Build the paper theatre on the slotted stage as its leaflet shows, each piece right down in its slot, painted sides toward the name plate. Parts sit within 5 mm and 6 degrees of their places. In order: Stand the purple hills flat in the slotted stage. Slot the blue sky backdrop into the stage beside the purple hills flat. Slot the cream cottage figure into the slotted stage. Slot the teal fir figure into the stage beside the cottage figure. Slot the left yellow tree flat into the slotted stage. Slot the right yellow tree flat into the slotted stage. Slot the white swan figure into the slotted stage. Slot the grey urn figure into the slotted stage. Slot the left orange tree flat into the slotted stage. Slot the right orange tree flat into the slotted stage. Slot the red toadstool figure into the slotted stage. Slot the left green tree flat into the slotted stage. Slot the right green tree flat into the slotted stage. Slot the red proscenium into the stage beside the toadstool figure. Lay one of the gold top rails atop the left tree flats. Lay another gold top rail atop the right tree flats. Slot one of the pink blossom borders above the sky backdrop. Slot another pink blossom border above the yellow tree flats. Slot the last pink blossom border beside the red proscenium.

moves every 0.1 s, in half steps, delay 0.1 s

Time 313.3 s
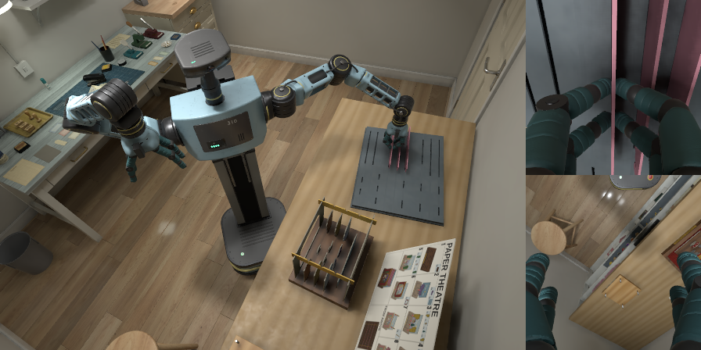C553 R407650376500600500597500524112t519434631i519566631m481566631r481434631e351633413 L610777487500600500595500468000t519507630i519493631m481493630r481507630e546690515

L499466502
L497476501
L497486501
hold
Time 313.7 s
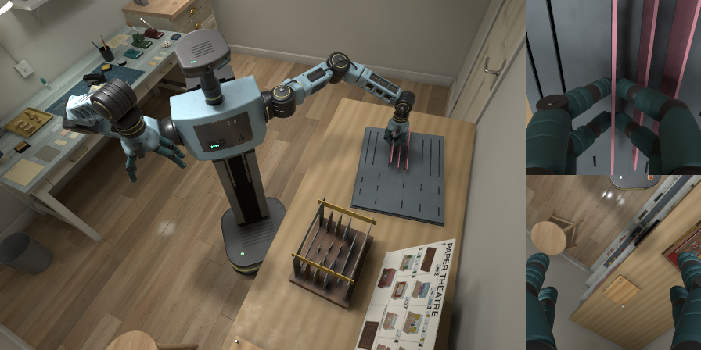C553 R407650376500600500597500524112t519434631i519566631m481566631r481434631e351633413 L610772487500600500595500468000t519507630i519493631m481493630r481507630e545688516

hold
hold
L490490487
L480480470e494498509
L466466450e489494511
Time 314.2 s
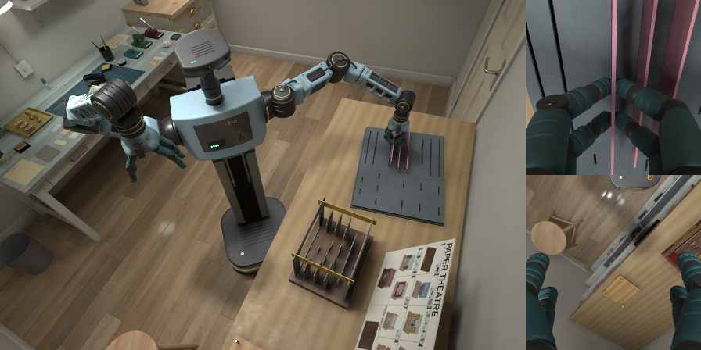C553 R407650376500600500597500524112t519434631i519566631m481566631r481434631e351633413 L610771487500600500595500468000t519507630i519493631m481493630r481507630e544688516

L456454433500502500500
L448444416
L440436404500504500500
L436432396
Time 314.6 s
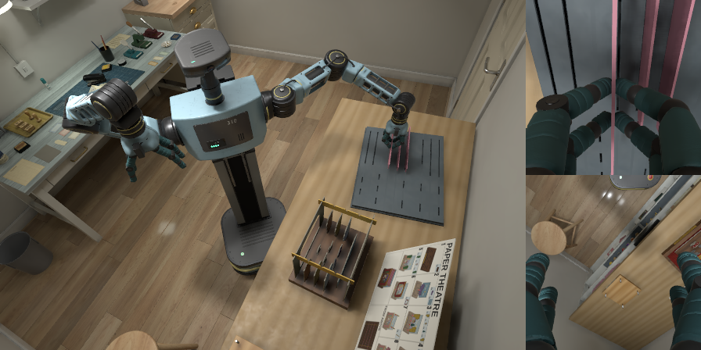C553 R407650376500600500597500524112t519434631i519566631m481566631r481434631e351632413 L604765477500600500594500467000t519507630i519493631m481493630r481507630e543686518

L433430393499504502500e509494489
L434428391497504501500e513498484
L432428390497506501500e522504472
L432428390
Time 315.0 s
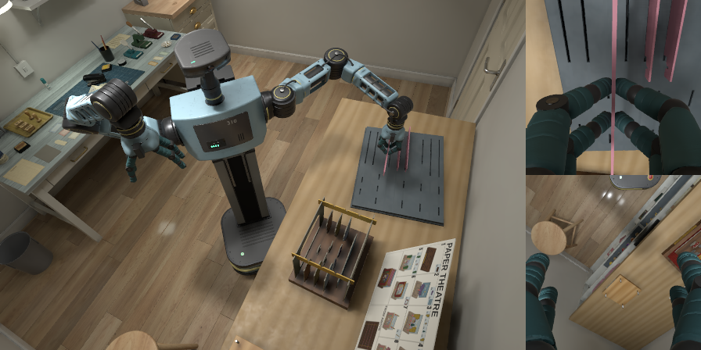C553 R407650376500600500597500524112t519434631i519566631m481566631r481434631e351633413 L594754460501600500594499465000t519507630i519493631m481493630r481507630e544684517

L432428390499506502500
L430430390
L431432388500506500500
L431434388500506500500
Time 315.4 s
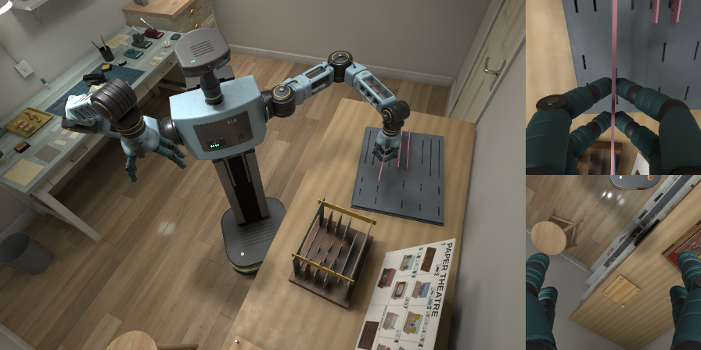C553 R407650376500600500597500524112t519434631i519566631m481566631r481434631e351632413 L583742442501600500593499463000t519507630i519493631m481493630r481507630e548684510

L431436388500506500500
L429438387499506502500
L429440387499506502500
L430444385497506501500
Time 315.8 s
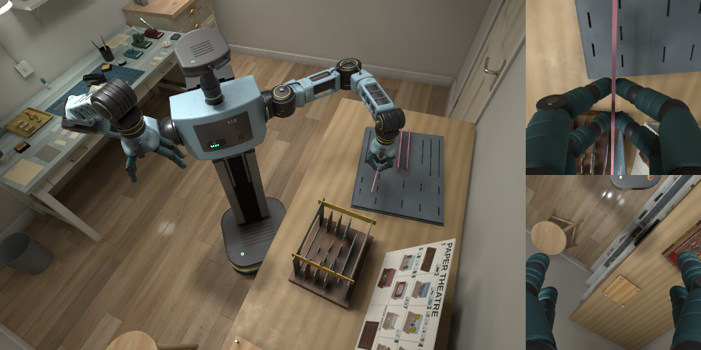C553 R407650376500600500597500524112t519434631i519566631m481566631r481434631e351632413 L572732423501600501592499460000t519507630i519493631m481493630r481507630e555685497

L429446383498506499500
L429452383
L428456380500504500500
L428464380498506499500
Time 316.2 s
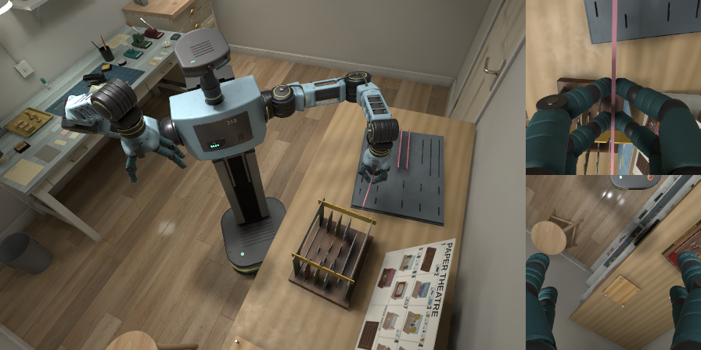C553 R407650376500600500597500524112t519434631i519566631m481566631r481434631e351632413 L561723404501600500590499457000t519507630i519493631m481493630r481507630e559686478

L427470377
L427480376498506499500e470490371
L427490376
L427502376498504499500
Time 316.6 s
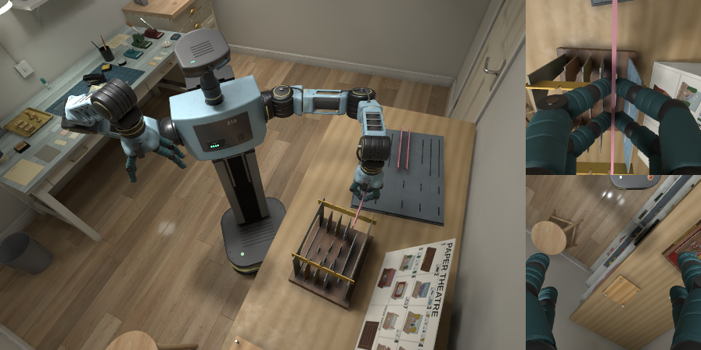C553 R407650376500600500597500524112t519434631i519566631m481566631r481434631e351632413 L550718384501600500589500454000t519507630i519493631m481493630r481507630e557686456

L430516379
L439532391496504498500
L449548408
L465560436
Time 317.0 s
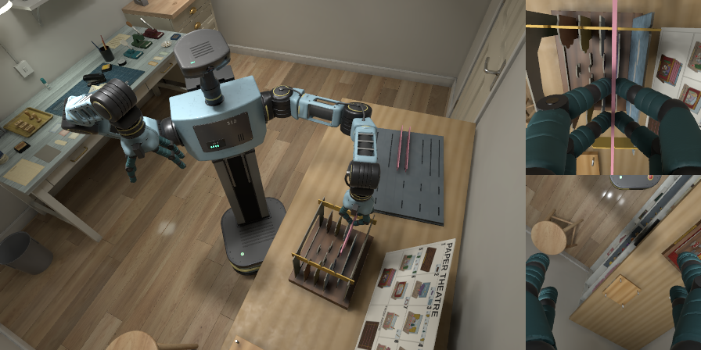C553 R406650375500600500597500524112t519434631i519566631m481566631r481434631e351632413 L539720363501600501588500453000t519507630i519493631m481493630r481507630e548685436

L482566465
L493558486
L499544497
L501526503
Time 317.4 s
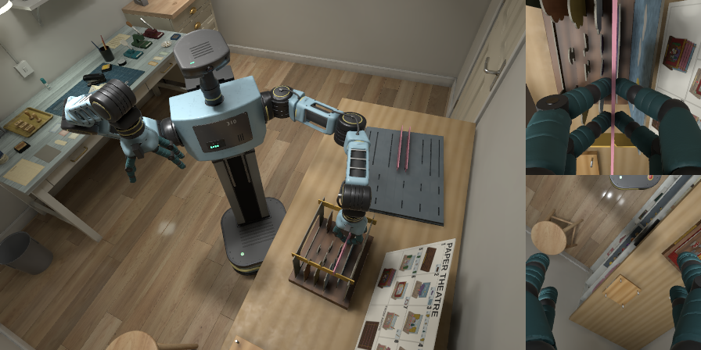C553 R406650375500600500597500524112t519434631i519566631m481566631r481434631e351632413 L534730355501600500588499452000t519507630i519493631m481493630r481507630e544688430

hold
hold
hold
L499500502
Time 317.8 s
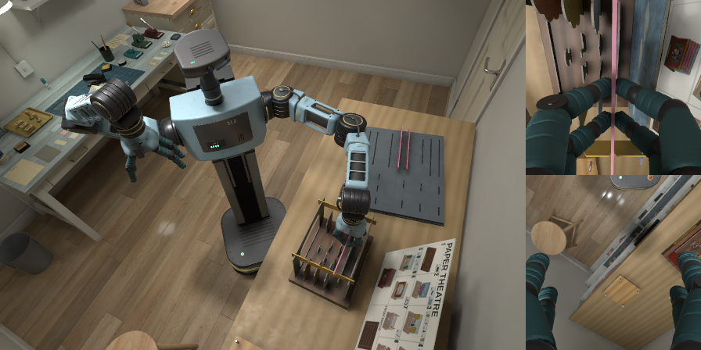C553 R406650376500600500597500524112t519434631i519566631m481566631r481434631e351632413 L534733355501600499588499452000t519507630i519493631m481493630r481507630e544689430

hold
L499500502
L498502504t500487494
L498506504
L498508504
L498510504
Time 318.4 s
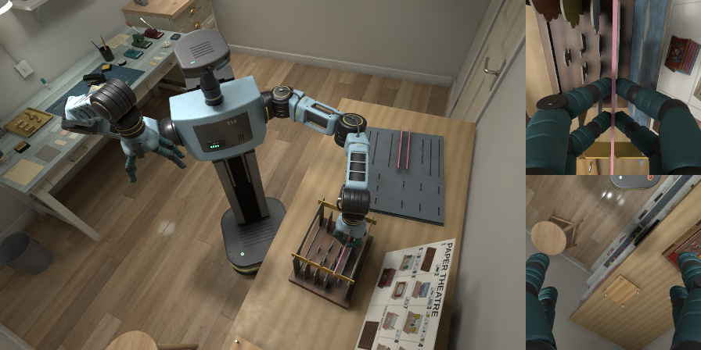C553 R406650376500600500597500524112t519434631i519566631m481566631r481434631e351632413 L535734355501600499588499452000t519507630i519494631m481493630r481507630e544690430

L499510502
L499512502
L499514502
L499516502
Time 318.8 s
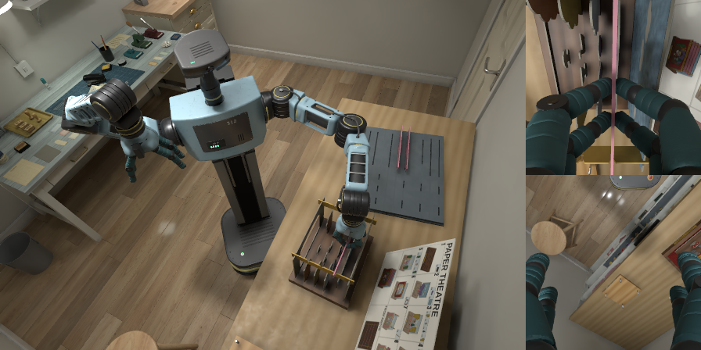C553 R406650376500600500597500524112t519434631i519566631m481566631r481434631e351632413 L535736355501600499588499452000t519507630i519494631m481493630r481507630e544690431

L498516504
L498516504
L498516504502500501500
L499516502
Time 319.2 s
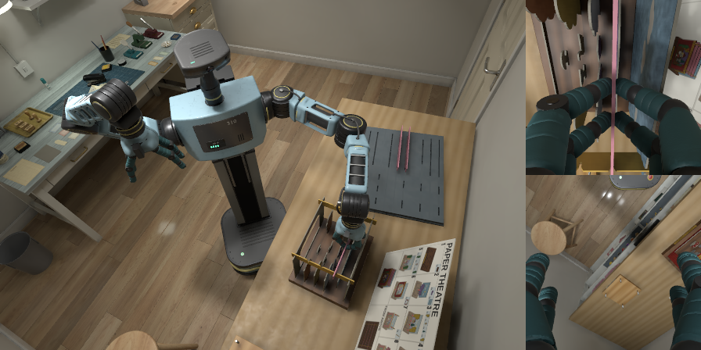C553 R406650376500600500597500524112t519434631i519566631m481566631r481434631e351632413 L535739355501600499588499452000t519507630i519494631m481493630r481507630e544692431

L499516502
L499514502
hold
hold
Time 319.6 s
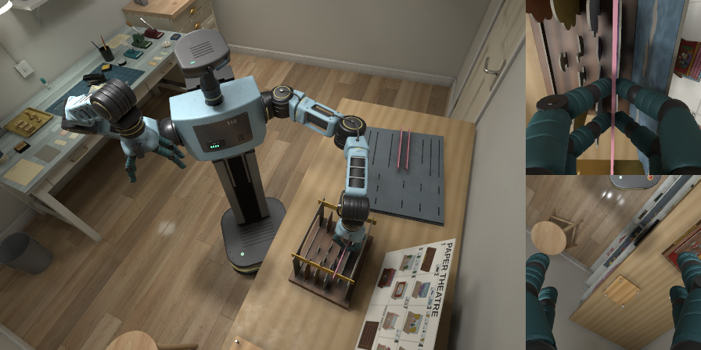C553 R406650376500600500597500524112t519434631i519566631m481566631r481434631e351632413 L535741355501600500588500452000t519507630i519494631m481493630r481507630e544693431

hold
Lt500493497i500512495m500510496r500489495
Lt501500500i500499500m500499500r500499500
Lt500502500i500498500m500498500r500502500
Lt500504500i500496500m500496500r500504500
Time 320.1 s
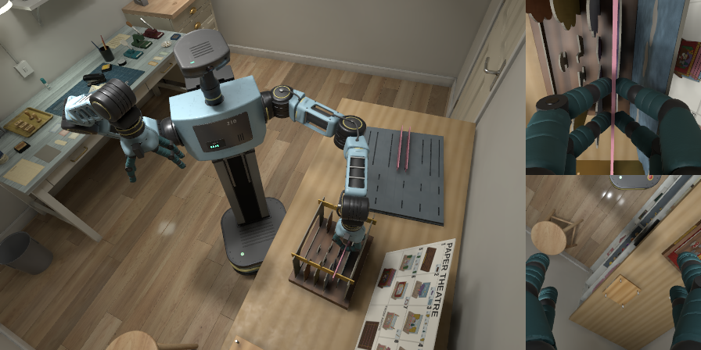C553 R406650376500600500597500524112t519434631i519566631m481566631r481434631e351632413 L535741355501600500588500452000t519508631i519492631m481492630r481507631e544693431

Lt500506500i500493500m500494500r500507500
Lt500507500i500493499m500493500r500507500
Lt500504501i500495500m500496501
Li500498500
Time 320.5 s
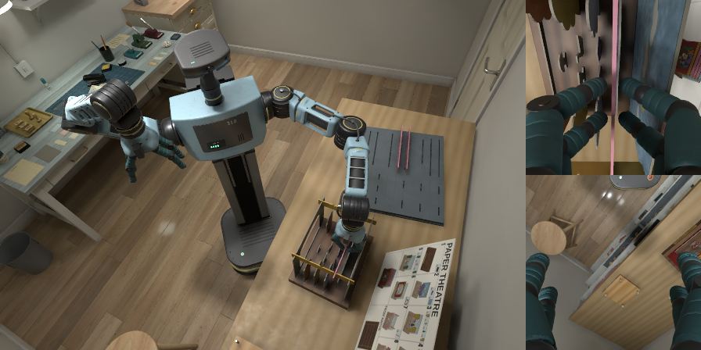C553 R407650376500600500597500524112t519434631i519566631m481566631r481434631e351632413 L535742355501600500588500452012t519514631i519486631m481486630r481514631e544693431

Lr500501500
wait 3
L497486501
L498472504
L501452507
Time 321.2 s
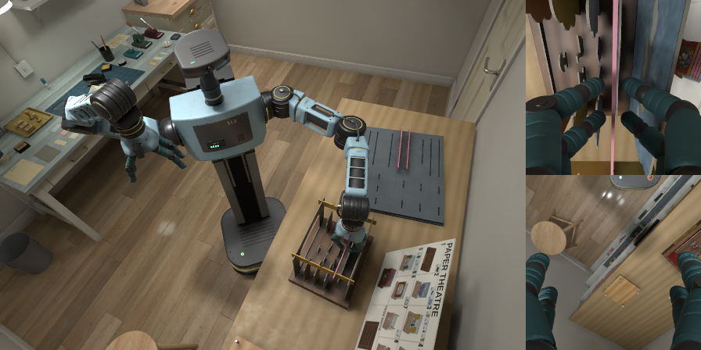C553 R406650376500600500597500524112t519434631i519566631m481566631r481434631e351632413 L535741355501600500588500452014t519515632i519485631m481485631r481515631e544693431

L505438515
L518436535
L531446558500498500500
L548462584
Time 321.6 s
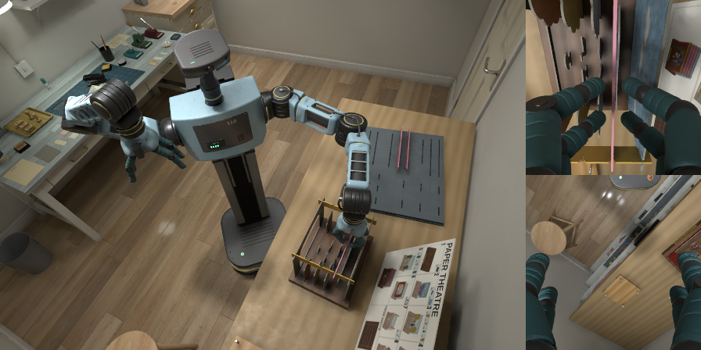C553 R406650376500600500597500524112t519434631i519566631m481566631r481434631e351632413 L536733357501600500588499452014t519515632i519485631m481485631r481515631e545690432

L561478605
L567494616502496501500
L572504620502496501500
L571514622502496501500
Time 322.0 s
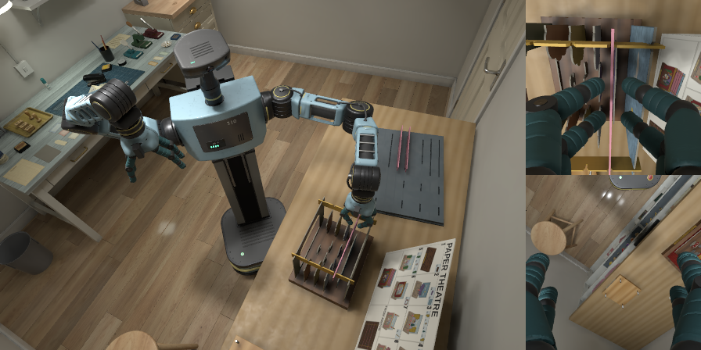C553 R406650376500600500597500524112t519434631i519566631m481566631r481434631e351632413 L545728371501600499588499453014t519515632i519485631m481485631r481515631e554689446

L570518621502496501500
L570522621502494501500
L570524621
L572530620502494501500
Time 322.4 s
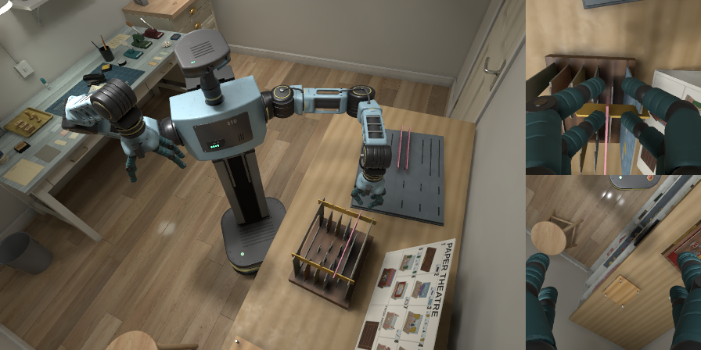C553 R407650376500600500597500524112t519434631i519566631m481566631r481434631e351632413 L557731390501600499589499455014t519515632i519485631m481485631r481515631e559689466

L571536617
L573540614502494501500
L571542613
L571542613500494500500e477488588
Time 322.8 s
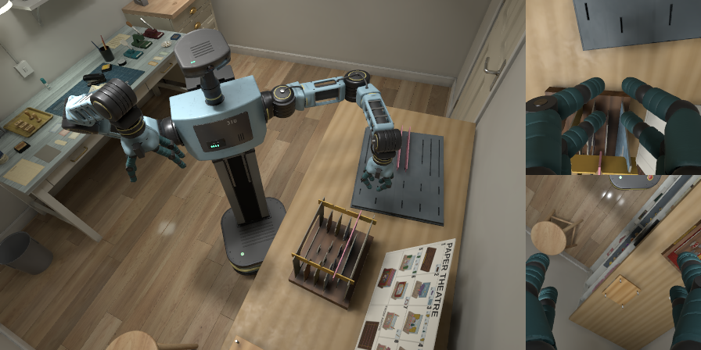C553 R407650376500600500597500524112t519434631i519566631m481566631r481434631e351632413 L569737409500600500591500458014t519515632i519485631m481485631r481515631e558687485

L571540613501494498500e473490582
L570540615501494498500e473494573
L570540615501494498500e472492564
L570542615500494500500
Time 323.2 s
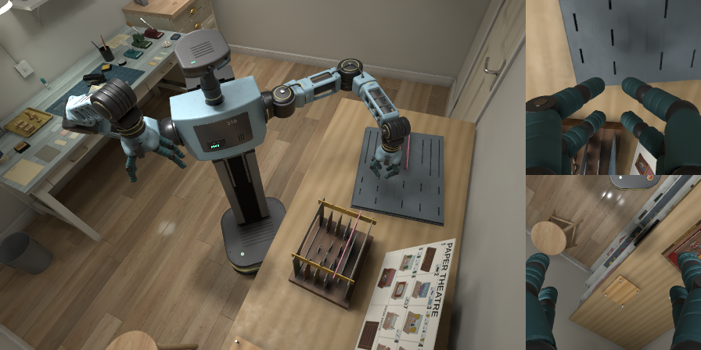C553 R407650376500600500597500524112t519434631i519566631m481566631r481434631e351632413 L581744427500600500592500460014t519515632i519485631m481485631r481515631e554685500

L569542612
L569542612500496500500
L569544612501494498500
L569544612
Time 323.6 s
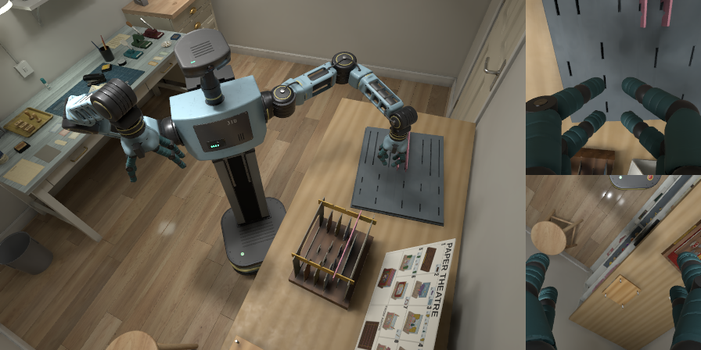C553 R407650376500600500597500524112t519434631i519566631m481566631r481434631e351632413 L593751446499600499593500463014t519515632i519485631m481485631r481515631e550683508

L569544612501496498500
L569546612501496498500
L567548611501496498500e502514501
L565548606e507522494
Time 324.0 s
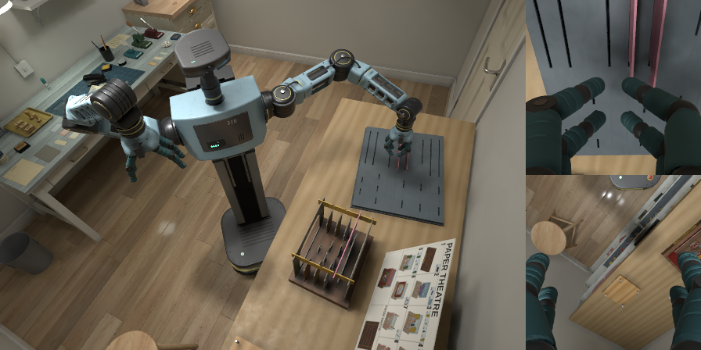C553 R407650376500600500597500524112t519434631i519566631m481566631r481434631e351632413 L605759464499600499594500465014t519515632i519485631m481485631r481515631e548683511

L560548596501496498500
L549546580
L537542563
L525534540
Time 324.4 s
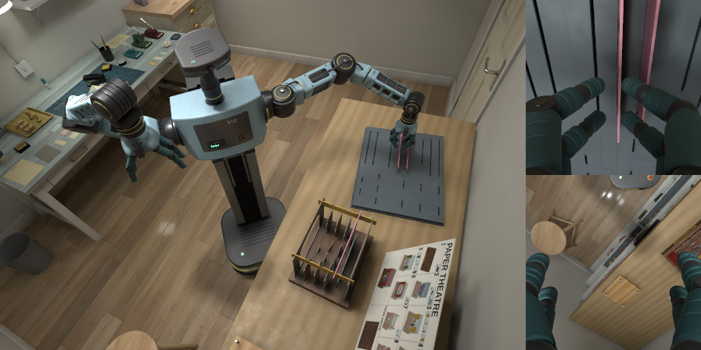C553 R407650376500600500597500524112t519434631i519566631m481566631r481434631e351632413 L615767480499600499595501467014t519515632i519485631m481485631r481515631e549686509

L513524522
L504514510
L500506504
hold
